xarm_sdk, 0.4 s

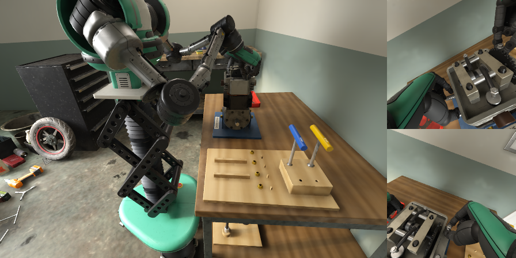R 451 28 1035, 1 34 -94, 100 -5 -1, 0, tips 15 38 125, 16 56 127, 6 43 74, -10 40 66, -21 39 60. L 429 184 979, -2 -23 -97, -100 4 1, 21, tips 15 -22 124, 15 -72 125, 6 -43 74, -10 -40 66, -21 -39 60. Base. Camera 313 -736 1242, -11 85 -51, 99 9 -6
right.set_servo_cartesian([450.7, 28.1, 1034.7, -179.3, -19.9, 86.7])
right.set_gripper_position(0)
right.move_thumb(14.8, 37.6, 125.1)
right.move_index(15.9, 56.3, 126.5)
right.move_middle(6.4, 43.5, 74.2)
right.move_ring(-9.8, 40.4, 66.1)
right.move_little(-21.3, 39.2, 59.6)
left.set_servo_cartesian([428.8, 183.9, 979.1, 179.3, -13.3, -92.0])
left.set_gripper_position(187)
left.move_thumb(15.0, -21.7, 124.2)
left.move_index(15.0, -72.5, 125.3)
left.move_middle(6.3, -43.1, 74.0)
left.move_ring(-9.7, -40.2, 65.9)
left.move_little(-21.0, -39.0, 59.7)
base.move(0.0, 0.0, 0.0)

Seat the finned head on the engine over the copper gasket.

right.set_servo_cartesian([450.7, 28.2, 1034.6, -179.3, -19.9, 86.7])
right.set_gripper_position(3)
right.move_thumb(20.5, 77.5, 102.2)
right.move_index(24.4, 17.5, 101.6)
right.move_middle(6.4, 43.5, 71.2)
right.move_ring(-9.8, 40.4, 63.1)
right.move_little(-20.4, 39.3, 56.1)
left.set_servo_cartesian([428.8, 183.9, 979.0, 179.3, -13.3, -92.0])
left.set_gripper_position(190)
left.move_thumb(14.5, -21.9, 124.4)
left.move_index(15.1, -72.0, 125.0)
left.move_middle(6.2, -43.3, 73.5)
left.move_ring(-9.8, -40.4, 65.2)
left.move_little(-20.8, -38.9, 59.7)
base.move(0.1, 0.0, 0.0)
